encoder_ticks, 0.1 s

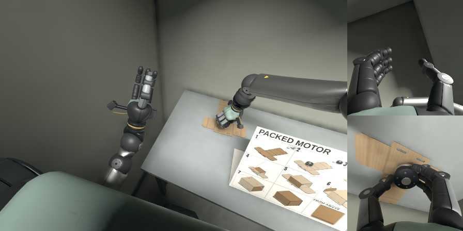R joints 94 16 -125 70 -52 11 32, 652 -128 50, 12 6 -99, -46 89 -1, 51, tips 0 -33 144, 23 22 145, 0 36 147, -23 33 147. L joints -23 10 -6 134 2 35 150, 439 192 439, 55 -15 82, -78 -45 44, 60, tips 0 40 145, 23 -38 147, 0 -38 147, -23 -38 147. Torso joints 786. Base. Camera 127 22 686, 60 18 -78, 28 -96 0
3123,2226,623,2847,1455,2169,2409,51,0,-33,144,23,22,145,0,36,147,-23,33,147,1790,2157,1979,3574,2075,2449,3757,60,0,40,145,23,-38,147,0,-38,147,-23,-38,147,786,0,0,2048

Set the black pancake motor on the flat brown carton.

3110,2228,618,2842,1467,2164,2397,36,0,-7,136,23,22,145,0,13,142,-23,13,142,1790,2157,1979,3574,2075,2449,3757,59,0,39,145,23,-38,146,0,-38,146,-23,-38,146,786,0,0,2048
